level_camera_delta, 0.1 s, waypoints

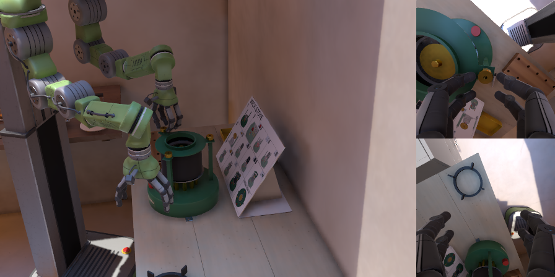R -193 786 1076, 0 100 0, -98 0 21, 119, tips 19 -67 146, 18 68 147, -18 67 147, -18 -68 147. L -166 787 1535, 0 100 0, -73 0 69, 35, tips 19 26 147, 18 -25 146, -18 -25 146, -18 25 147. Base. Camera 1034, -1 48 88, 100 2 0

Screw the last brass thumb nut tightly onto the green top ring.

R500500500500499500501t500499500i500501501m500501501r500500501 L488503505500418500488t500491500i500508500m500508500r500492500 B500500500
